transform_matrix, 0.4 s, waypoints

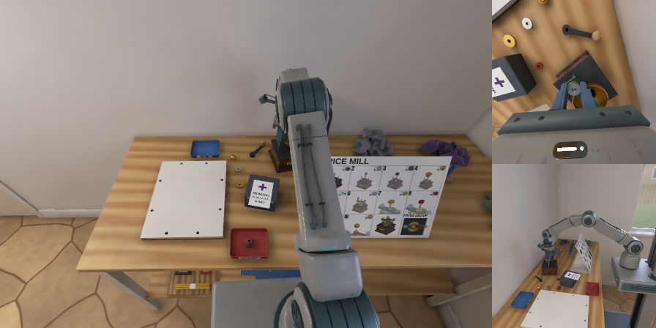R 715 -31 158, 0 0 -100, 90 -43 0, 23. Base. Head -3 49. Camera 1 146 801, 66 -3 -75, -5 -100 0
matrix: 0.426 0.905 0.003 0.715 0.905 -0.426 0.004 -0.031 0.005 0.001 -1.000 0.158; gripper: 0.023
base: 0.000 0.000 0.000
head: -0.051 0.849

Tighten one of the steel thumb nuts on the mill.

matrix: 0.543 0.840 0.003 0.715 0.840 -0.543 0.004 -0.029 0.005 0.000 -1.000 0.159; gripper: 0.038
base: 0.001 0.000 0.000
